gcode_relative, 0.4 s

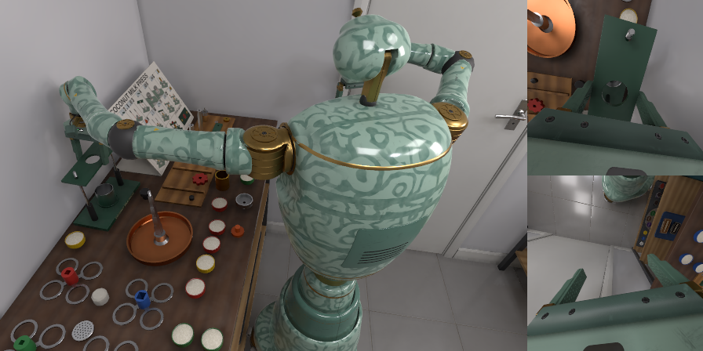R 404 -197 283, 0 0 -100, 0 100 0, 110. L 391 687 204, -16 8 -98, 46 89 0, 76. Base. Camera -535 432 892, 71 -23 -67, -28 -96 4

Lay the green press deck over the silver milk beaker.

T2 G91 G1 X-0.4 Y0.3 Z-30.6 A0.0 B0.0 C0.0 S65.7
